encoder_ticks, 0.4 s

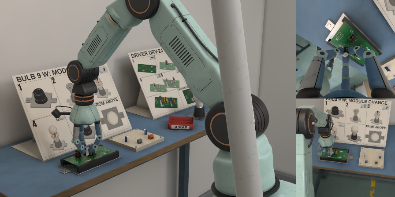R joints 17 26 101 5 43 81, 454 -146 62, 0 0 -100, -20 -98 0, 13, tips 0 -14 146, 13 8 146, -12 7 146. Torso joints 215. Camera -195 1038 607, 34 -90 -27, -94 -35 0
2244,2344,3201,2101,2540,2971,13,0,-14,146,13,8,146,-12,7,146,215

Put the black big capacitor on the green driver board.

2244,2351,3203,2103,2531,2967,0,0,-6,142,3,2,140,-1,0,140,215
